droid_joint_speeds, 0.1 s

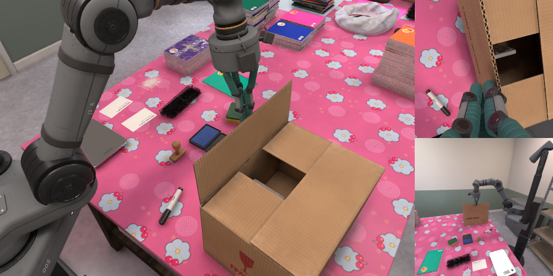R joints -39 -5 25 75 -40 92 114, 519 332 353, 19 -12 -97, 98 -7 20, 4. Torso joints 803. Base. Camera 515 -229 848, -11 69 -71, 99 12 -3

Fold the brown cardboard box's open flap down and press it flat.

[0.17, 0.08, 0.14, -0.18, 0.03, -0.02, -0.25, 0.94, 0.000, 0.000, 0.000, 0.00]
